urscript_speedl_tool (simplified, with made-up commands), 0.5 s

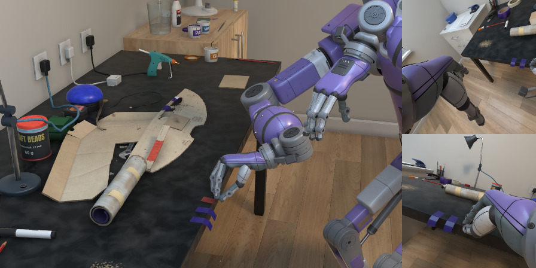R 41 681 1179, -48 82 -31, -87 -43 23, 0, tips 15 38 124, 21 50 125, 4 50 125, -12 48 122. L 255 442 1048, 0 100 0, 77 0 63, 96, tips 15 12 123, 21 -106 124, 4 -106 125, -13 -107 122. Camera 701, 0 40 91, 100 1 0

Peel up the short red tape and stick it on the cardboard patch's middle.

right: speedl(in_tool([0.015, 0.034, -0.033, 0.00, 0.00, 0.00]), a=5)
right: rq_move(255)
right: set_thumb([0.000, 0.000, 0.000])
right: set_index([0.000, 0.000, 0.000])
right: set_middle([0.000, 0.000, 0.000])
right: set_ring([0.000, 0.000, 0.000])
left: speedl(in_tool([0.000, 0.000, 0.000, 0.00, 0.00, 0.00]), a=5)
left: rq_move(0)
left: set_thumb([0.000, 0.000, 0.000])
left: set_index([0.000, 0.000, 0.000])
left: set_middle([0.000, 0.000, 0.000])
left: set_ring([0.000, 0.000, 0.000])
